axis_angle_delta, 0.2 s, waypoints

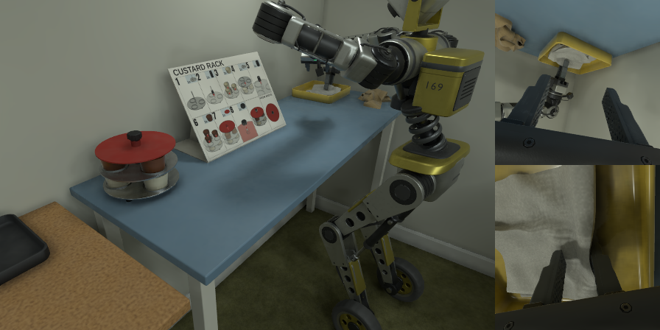R 584 -348 33, -5 25 -97, 17 -95 -26, 29. L 378 27 209, 42 -67 -62, 84 54 0, 59. Base. Camera -404 1077 463, 66 -59 -46, -66 -75 0

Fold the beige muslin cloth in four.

right position: 0.1 -1.0 0.6; rotation: -0.97 -0.06 0.23 2.2; gripper: 3.0
